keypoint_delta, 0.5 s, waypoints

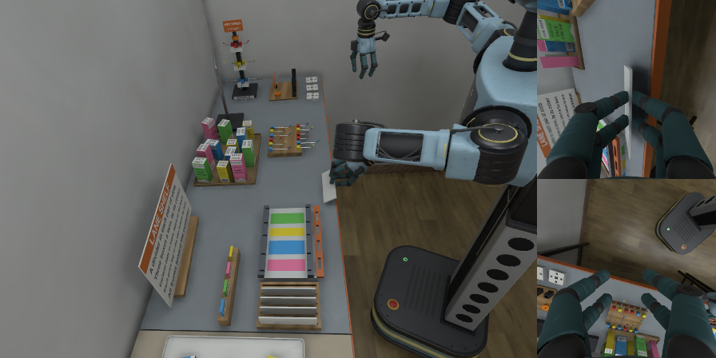R 293 600 1163, 0 100 0, 25 0 -97, 41, tips 19 -29 131, 19 29 131, -19 29 131, -19 -29 131. L 135 817 810, -76 65 6, 64 76 -6, 0, tips 18 11 130, 19 -3 130, -19 -2 130, -19 11 130. Base. Camera 1656, -8 70 71, 99 12 0

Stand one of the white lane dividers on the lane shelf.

R500500500499500504502500496t500500499i500501501m500501501r500499501 L477480501499499501499499501t500477487i500532475m500532475r500467478 B499500499
